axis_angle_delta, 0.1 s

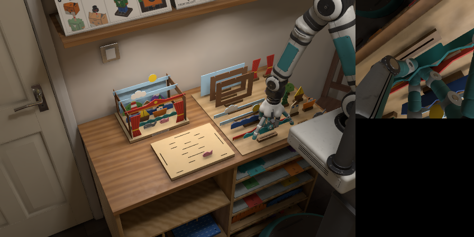R 384 108 80, 0 0 -100, 100 0 0, 1, tips 0 -7 145, 101 -33 138, 6 8 147, -6 8 148, -101 -33 138. Base. Camera -556 977 1213, 69 -31 -66, -44 -90 -3

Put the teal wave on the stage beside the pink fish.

position: 0.6 4.5 2.8; rotation: -0.16 0.60 0.79 0.1; gripper: 0.0; thumb: 0.0 0.7 -0.4; index: -0.7 0.2 0.4; middle: -0.6 -0.8 -0.6; ring: 0.6 -0.8 -0.7; little: 0.6 0.2 0.4
base: 0.0 0.0 0.0
